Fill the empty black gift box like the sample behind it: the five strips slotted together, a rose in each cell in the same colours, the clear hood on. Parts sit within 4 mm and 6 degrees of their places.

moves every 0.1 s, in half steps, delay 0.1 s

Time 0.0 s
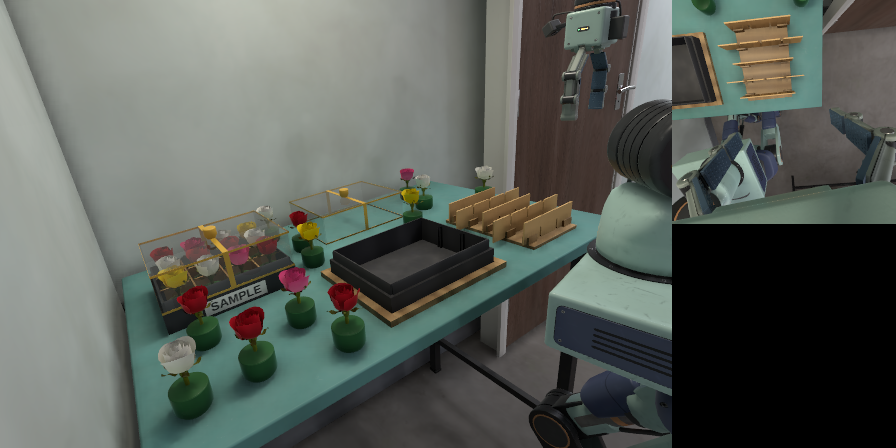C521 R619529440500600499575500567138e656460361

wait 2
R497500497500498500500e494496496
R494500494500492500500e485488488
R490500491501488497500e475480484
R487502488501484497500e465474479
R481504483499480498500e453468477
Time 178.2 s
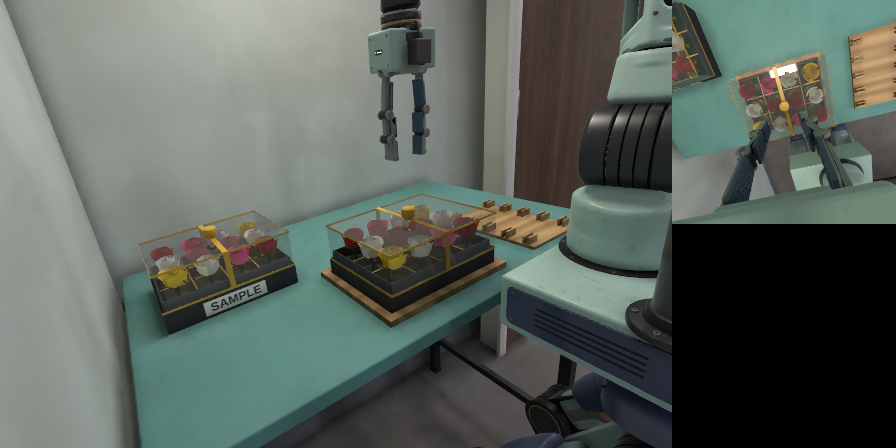C521 R527526415500600499585501553052e614448398

hold
hold
hold
hold
hold
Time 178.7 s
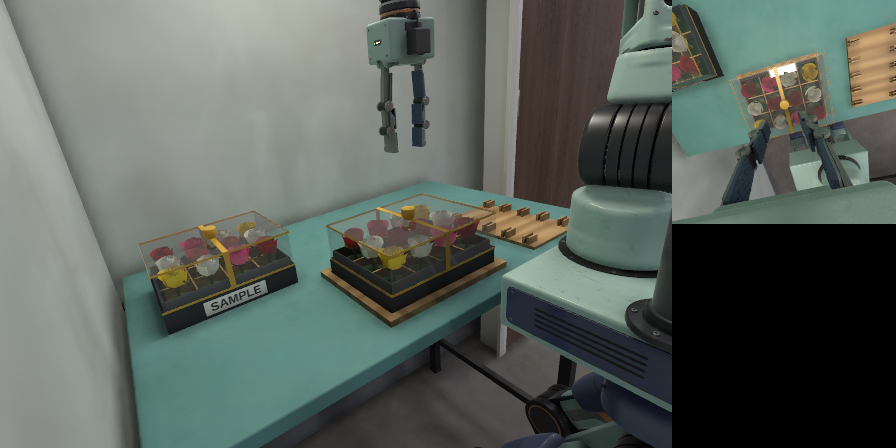C521 R527525415500600499585500553052e613448398

hold
hold
hold
hold
hold
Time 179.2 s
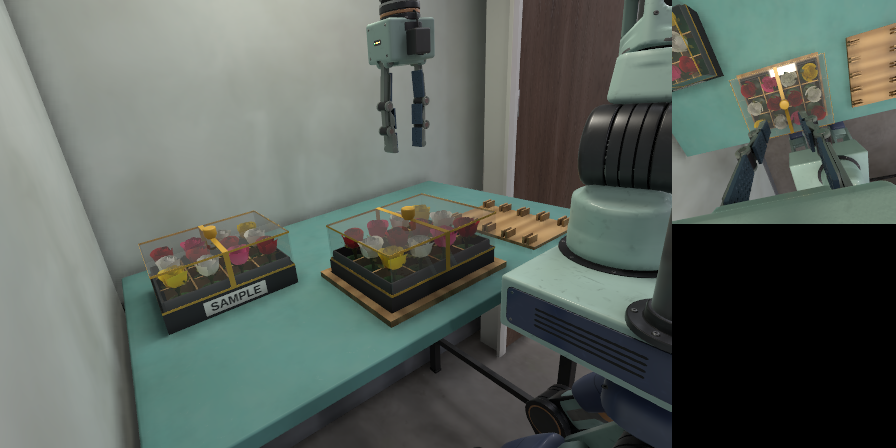C521 R527525415500600499585500553052e613448398

done
